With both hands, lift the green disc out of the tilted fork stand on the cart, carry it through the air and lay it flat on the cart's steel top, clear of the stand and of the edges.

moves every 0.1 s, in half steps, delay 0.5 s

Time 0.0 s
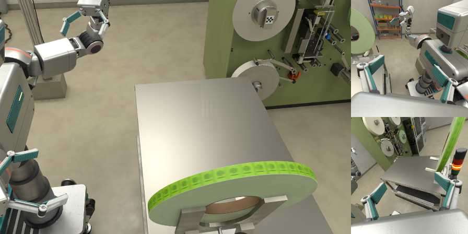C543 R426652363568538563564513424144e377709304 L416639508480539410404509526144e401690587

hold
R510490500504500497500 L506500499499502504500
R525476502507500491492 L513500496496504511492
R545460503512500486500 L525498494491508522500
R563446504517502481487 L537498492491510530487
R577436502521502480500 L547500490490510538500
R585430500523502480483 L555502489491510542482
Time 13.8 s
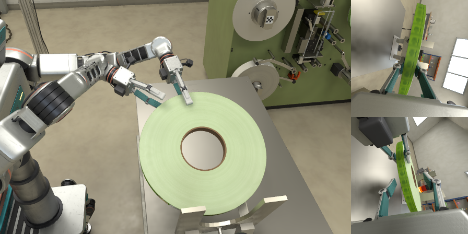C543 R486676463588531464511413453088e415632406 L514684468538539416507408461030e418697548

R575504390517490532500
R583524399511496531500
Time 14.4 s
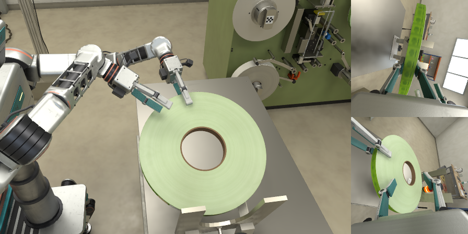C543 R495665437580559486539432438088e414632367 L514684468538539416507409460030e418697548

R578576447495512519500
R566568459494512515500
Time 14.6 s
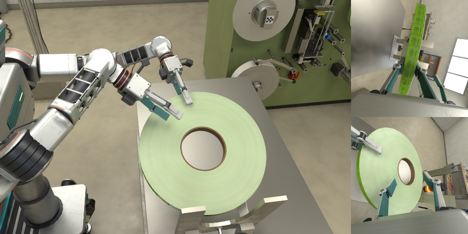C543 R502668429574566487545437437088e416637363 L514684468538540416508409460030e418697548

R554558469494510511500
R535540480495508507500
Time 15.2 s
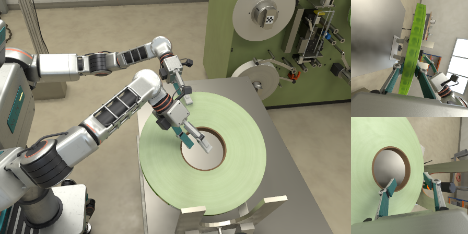C543 R523686414558579480552445434088e425647369 L514684468538539416507409460030e418697548

hold
hold
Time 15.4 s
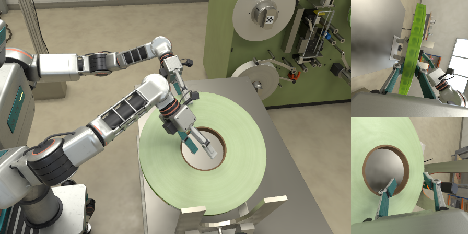C543 R525689413556580478552445434088e426649371 L514684468538539416507409460030e418697548

hold
R494494501
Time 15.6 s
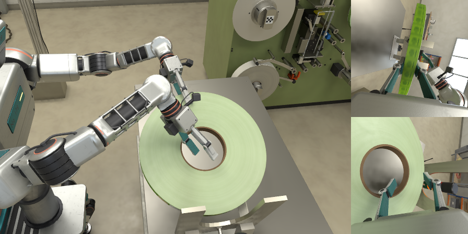C543 R525690413556579477551445434088e427649371 L514684468538539416507409460030e418697548

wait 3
R506516497498500500500
R517538493
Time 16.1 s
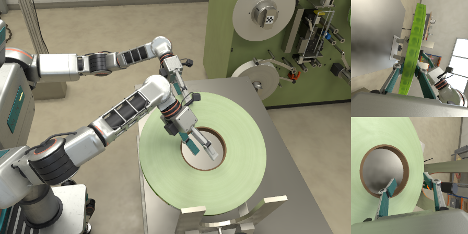C543 R525689413556579477551445434088e427649371 L514684468538539416507409460030e418697548

R533560489
R542568485498500498500
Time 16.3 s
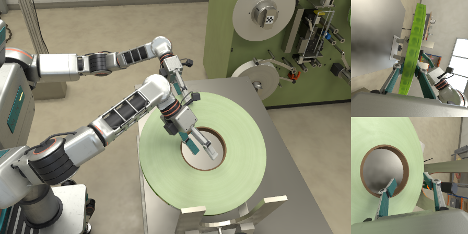C543 R525689413556579477551445434088e426649371 L514684468538539416507409460030e418697548

R542568483
R538560484
R530546487
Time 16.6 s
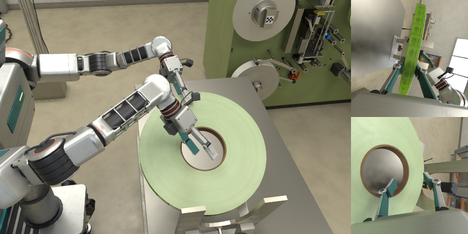C543 R526690413556579477551445434088e427650371 L514684468538539416507409460030e418697548

R524534488
R515524493
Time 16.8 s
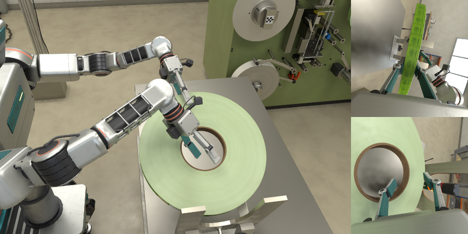C543 R529696412556579477551445435088e429653372 L514684468538539416507409460030e418697548

R509516494
hold
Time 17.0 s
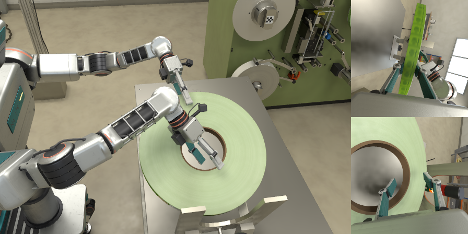C543 R533702410556579476551444435088e431657373 L514684468538539416507409460030e418697548

hold
R498498500
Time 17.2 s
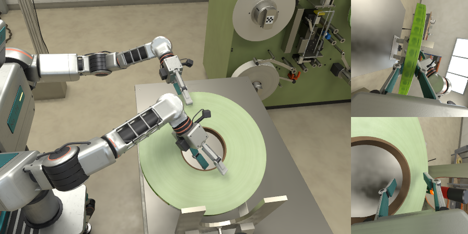C543 R536706409556579476551444435088e432660373 L514684468538539416507409460030e418697548

R498498500500500500460
R498498500500500500460
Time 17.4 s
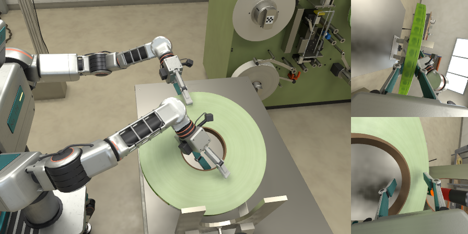C543 R537708408556579476551444435088e433661373 L514684468538539416507409460030e418697548

R496496501500500500460
R496496501
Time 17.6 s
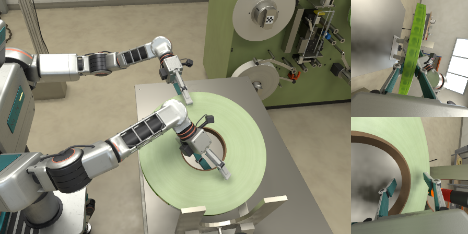C543 R538709408557579476551444435088e433661373 L514684468538539416507409460030e418697548

hold
R496498501500500500460
R496498501500500500460
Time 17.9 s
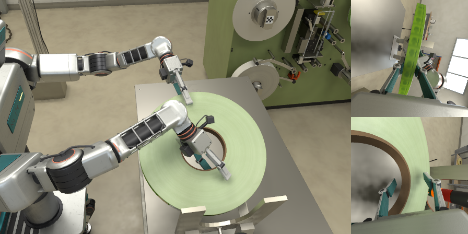C543 R538709408557579476551444435088e433661373 L514684468538539416507409460030e418697548

R496498503500498500490
R498498502500498502490
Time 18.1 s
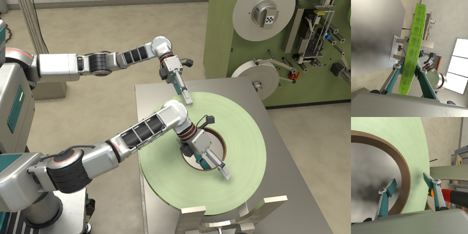C543 R538709408557579476551444435088e433661373 L514684468538539416507409460030e418697548

R498498502503498504490
hold
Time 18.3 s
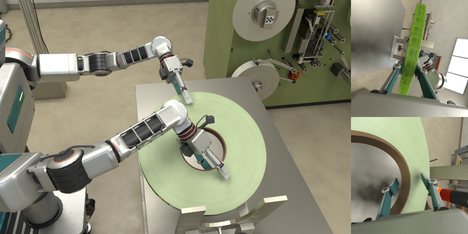C543 R538709408557579476551444435054e433661373 L514684468538539416507409460030e418697548

hold
hold
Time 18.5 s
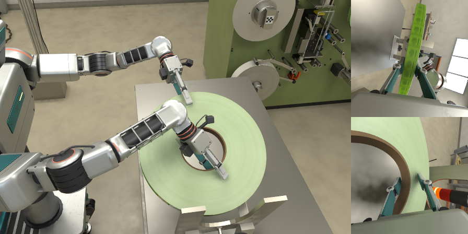C543 R538709408558578475550443435053e433661373 L514684468538540416507409460030e418696548

hold
R499492504 L495484509
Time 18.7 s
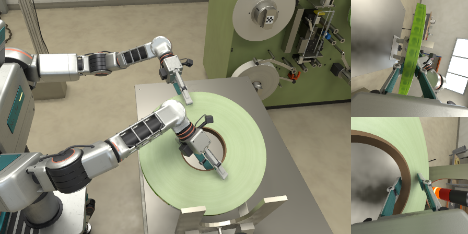C543 R538709408558577474549442435052e433661373 L514684468538540416507409460030e418697548

R497484507 L496478511
R498472512 L494466515
R497458517 L493458521
R495444519 L492450526498500498500
R493434519 L490448528
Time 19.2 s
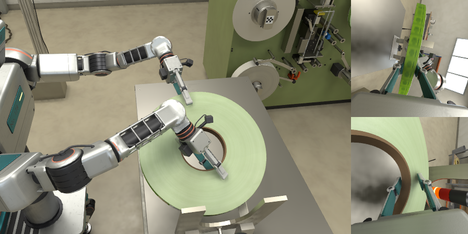C543 R538709408558577474549442435052e433661373 L514684468538540416507409460030e418696548

R494430513500496502490 L490450526
R491436510 L489458522
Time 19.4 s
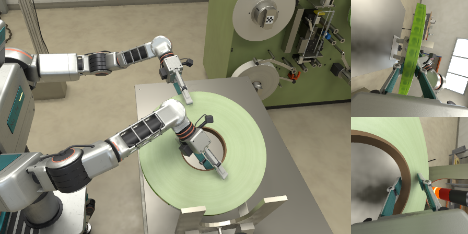C543 R538709408558577474549442435052e433661374 L514683468538540416507409460030e418695548

R492448503 L492470515
hold
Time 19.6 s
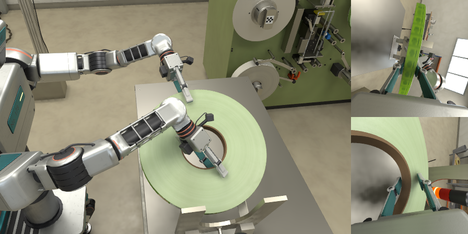C543 R538707410557578475550443435051e433660376 L514680469538540416509409460030e418692548

L495492509499502496500
hold
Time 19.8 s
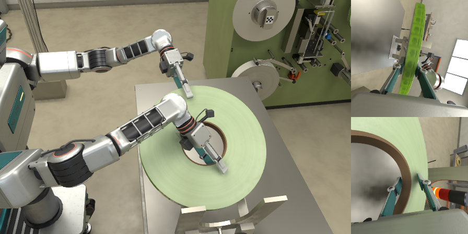C543 R538704412557578475550443435050e432658379 L514676471538540417509409460030e418689548

hold
hold
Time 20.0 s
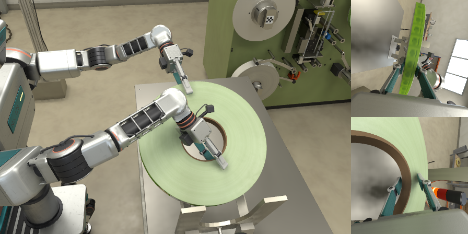C543 R538701413557578475549443435050e432657380 L513673472538540417509409460030e418687548

hold
hold
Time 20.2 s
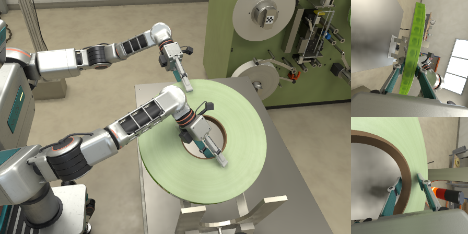C543 R538700414557578475549442435049e432657380 L514672472537540416509409460030e418687548

R495468509 L489490520499500494500
R494462525500492502500 L483486535499496494500e495524531
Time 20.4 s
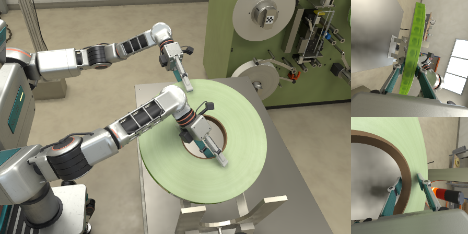C543 R538700414557578475549442435049e432657380 L514672472537540416509409460030e418687548

R492442548500490500500 L474480555499494492500
R491436566500486498500 L467478570497490492500
R493434580499480496500 L459478582496486488500
R492438590497476496500 L449484585496482488500
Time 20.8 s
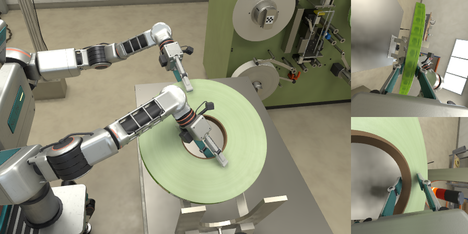C543 R538700414557578475549442435049e432657380 L514672472537540416509409460030e418687549

R493442594495472497500 L443490586496478488500
R491444595493470497500 L439496583492478491500
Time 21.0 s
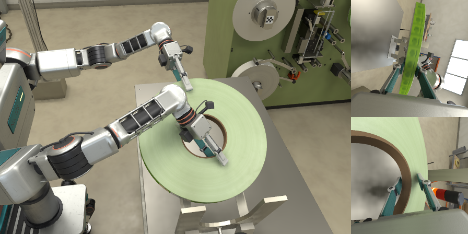C543 R538699416558578475550442436049e432656383 L513671474539540417510409460030e417689552

R488454587492472499500 L440506577491478493500
R486462575490474502500 L442514568491482495500
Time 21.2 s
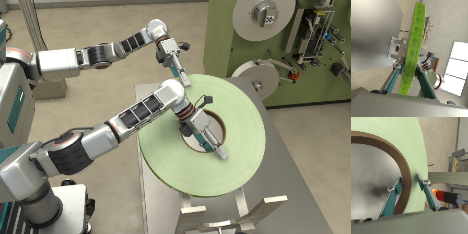C543 R538696422560577476551441438049e432655387 L510669480543538418510408462030e416693558

R483476556490480504500 L452520552491486497500
R483482535493486505500 L463520536494492499500
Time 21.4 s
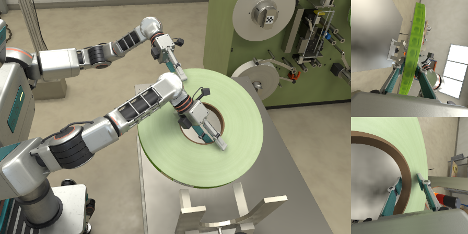C543 R538693430562575479554439442049e432655392 L506668486549536421510407464030e413698566

R486482514 L475514520
R490478502499494504500
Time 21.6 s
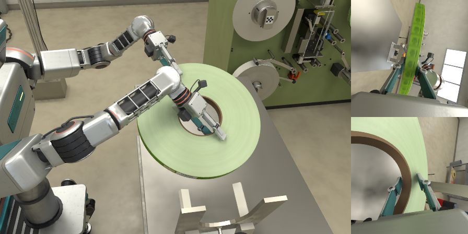C543 R537691439565574482557437448049e431654396 L502668493555533424512406468030e409704573

hold
hold
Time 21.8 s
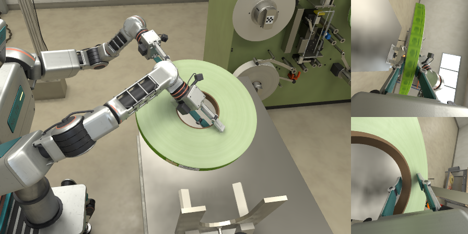C543 R537690446566573484560435454049e431655400 L497669498560530426513405472030e405709578

L493498505
hold
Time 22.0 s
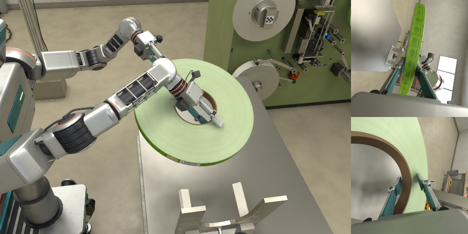C543 R536691449566573485562435457049e431655402 L495671501562529427515405474030e403712581

R493474493 L493500505
R493480493e495504507 L495506505e498512502
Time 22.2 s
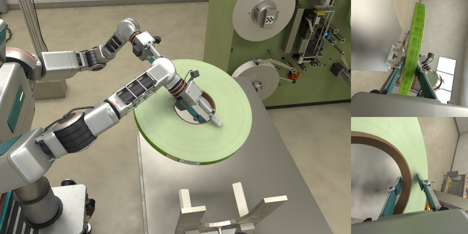C543 R535692450566573485563435458049e431655402 L494672501562529427515404475030e403712581

R495492493e495514507 L495518505e497520507
R495508493e495528507 L495534505e496532511
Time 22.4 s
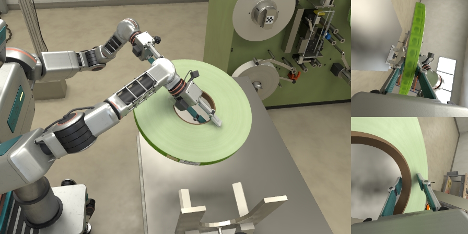C543 R535692450566573485563435458049e431655402 L494672501562529427515405475030e403712581

R497522494e497538505 L497548505e494542513
R497536494e500546502 L497560505e494552515
R497546494e504550497 L497572505e494562515
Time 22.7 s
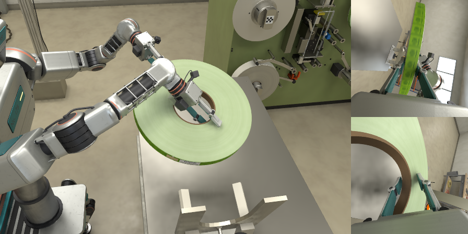C543 R535692450566573485563435458049e431655402 L494672501562529427515405475030e403713581

R497546492499498504500e505550495 L497572505502500498500e496566515
R497542492e507548495 L497568505e500562512
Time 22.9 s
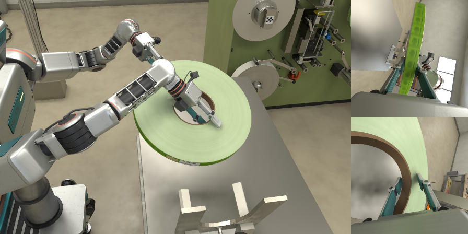C543 R535694450566573485563435458049e431658402 L494674501562529427515404475030e402715581

R497532492501498506500e508542497 L497556505e504556512
R497528492e507540495 L497554507502502498500e506556511
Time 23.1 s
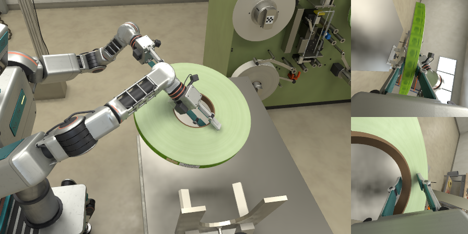C543 R535699450566574485563435458049e431662402 L494679501562529427515405474030e402719583

R497530492e509540492 L497556507e506558513
R497534494e513540490 L499560506e507562515
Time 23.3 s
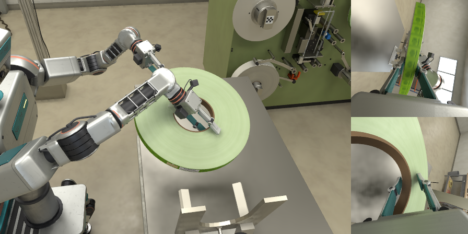C543 R536705450566573485563435458049e432667401 L494685501562529427515405474030e402725584

R499532494499496504500e513540490 L499558506e510560515
R499534494e516540487 L497558505502500498500e510562515
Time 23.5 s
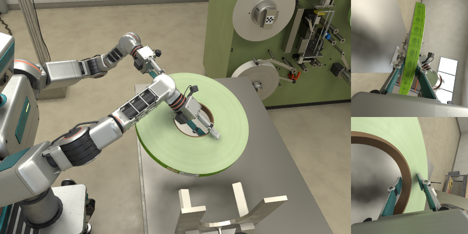C543 R536711450566574484563435458049e433672400 L495691501562530427516405474030e402729584

R497528492e516536485 L497554505e512560514
R497526492501498504500e517536483 L497552505e513560516
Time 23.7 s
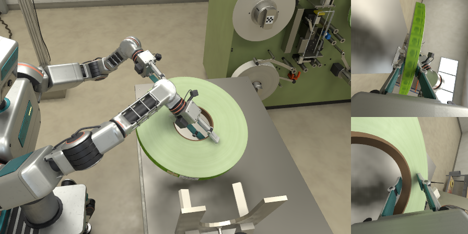C543 R536716450565574485563435458049e434676399 L495696501562530427516405474030e403734585

R497526494e517534483 L497552507e515560516
R497526494e519534483 L497552507e517560517
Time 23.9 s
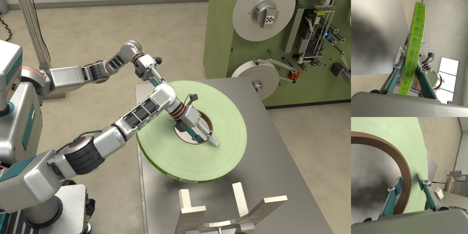C543 R536722450565574484564435458049e435680398 L495701501561530427516405475030e404739586

R497526494e519534481 L495552507e519562517
R497522492e521532478 L495550505e519562517
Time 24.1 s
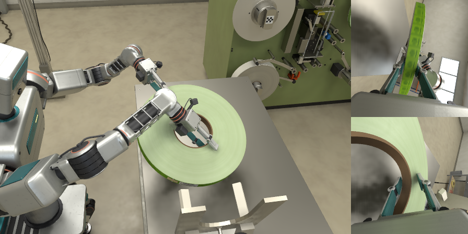C543 R536727450565574484564435458049e437684397 L495706501561530427517405475030e405744587

R495516493e519530479 L493544505e519560517
R493506493e517526479 L491536506e521554517
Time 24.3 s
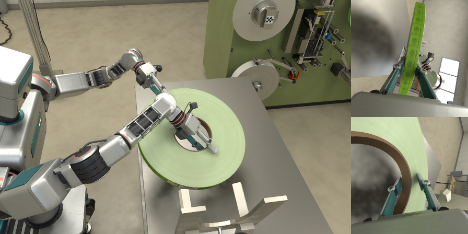C543 R536731450565574484564435458049e439687395 L495711501561530427517405475030e407749588

R493494495500498502500e513520482 L489524506503502493500e525544518
R493480493e509516482 L489510506e519532515
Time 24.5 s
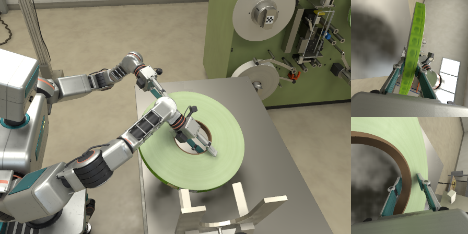C543 R536736450565575484564436458048e441691394 L495716501561530427517405475030e409754590

R493468493502496500500e502502488 L491498506e510516511
Re497494492 L491490506503500493500e501504506
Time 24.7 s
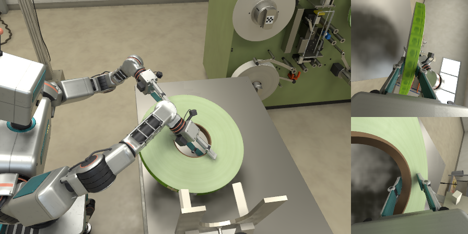C543 R536741450565575484564436458048e443694392 L495720501561530427517405475030e410759591

R493464495 Le495500505
hold
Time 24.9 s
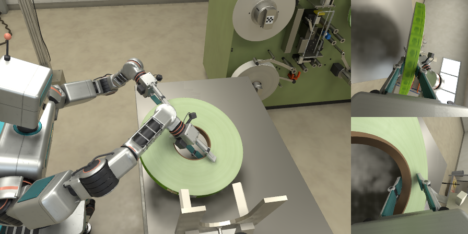C543 R536744450565574484564436458048e444697390 L495723501561530427517405475030e413763592

hold
hold
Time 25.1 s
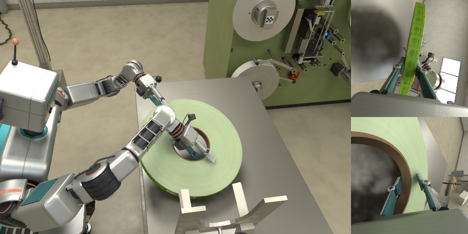C543 R535745450565574484563435458048e445698389 L495725501561530427516405475030e415765593

R501476496 L499502506
R509472505498494502500 L502500512501498496500
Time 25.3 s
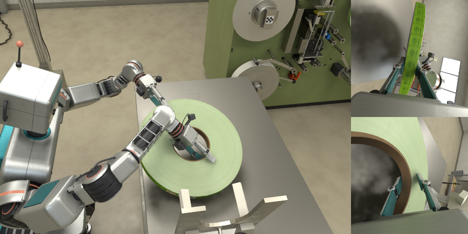C543 R535742449566573485563434458048e445697388 L494723501562529427515405474030e415764593

R523476517496492503500 L511508520499496496500
R544486531496488503500 L525520530497492496500
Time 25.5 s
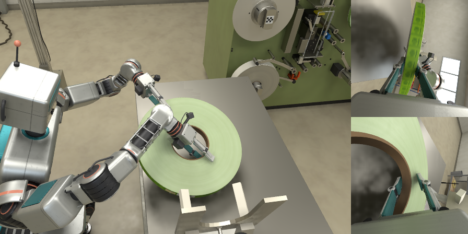C543 R534742449566573485562434458048e445697389 L493723501562529427515405474030e414765593

R558492543494484503500 L532528537497488494500
R567494552494480501500 L535532539495482495500
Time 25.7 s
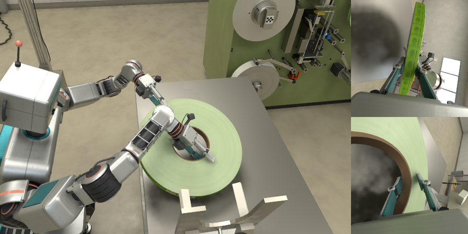C543 R535744449566574485563435458048e445698389 L494724501562530427515405474030e415765593

R570496557494476499500 L533538539495480493500
R568504556491474497500 L528548534495478493500
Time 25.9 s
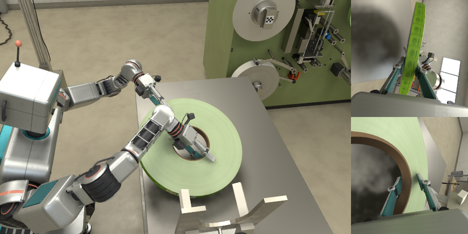C543 R536743450567573485563434458048e445698391 L494723501562529427515404475030e414765593

R561512549491474497500 L523556527495478493500
R549514539491476497500 L511558516495480493500
